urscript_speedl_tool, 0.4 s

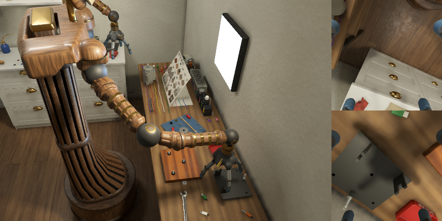R 341 1223 926, 0 100 0, -17 0 99, 195, tips 0 -110 179, 114 0 178, 0 110 179, -114 0 177. L -370 1039 1978, 0 100 0, -17 0 -99, 195, tips 0 110 179, 110 0 179, 0 -110 179, -110 0 179. Base. Camera 2166, 2 64 77, 100 -2 0

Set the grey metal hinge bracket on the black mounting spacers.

speedl(in_tool([-0.008, -0.002, 0.005, 0.00, 0.00, 0.00]), a=5) # right
rq_move(4) # right
set_thumb([0.000, 0.015, 0.000]) # right
set_index([-0.014, 0.000, -0.001]) # right
set_middle([0.000, -0.012, 0.000]) # right
set_ring([0.014, 0.000, 0.000]) # right
speedl(in_tool([0.000, 0.000, 0.000, 0.00, 0.00, 0.00]), a=5) # left
rq_move(0) # left
set_thumb([0.000, 0.000, 0.000]) # left
set_index([0.000, 0.000, 0.000]) # left
set_middle([0.000, 0.000, 0.000]) # left
set_ring([0.000, 0.000, 0.000]) # left
set_base([0.000, 0.000, 0.000])
